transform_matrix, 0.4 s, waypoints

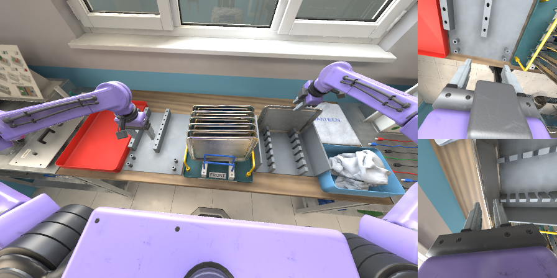R 640 -371 1053, 30 1 -95, -95 -1 -30, 28. L 419 310 1040, 0 0 -100, -1 -100 0, 70. Base. Head 5 58. Camera 119 6 1530, 53 5 -85, 9 -100 0
right matrix: 0.009 -0.952 0.304 0.640 -1.000 -0.007 0.008 -0.371 -0.006 -0.305 -0.952 1.053; gripper: 0.028
left matrix: 1.000 -0.005 -0.002 0.419 -0.005 -1.000 -0.004 0.310 -0.002 0.004 -1.000 1.040; gripper: 0.070
base: 0.000 0.000 0.000
head: 0.087 1.012

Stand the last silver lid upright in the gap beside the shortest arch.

right matrix: 0.009 -0.952 0.304 0.655 -1.000 -0.006 0.009 -0.371 -0.006 -0.305 -0.952 1.008; gripper: 0.020
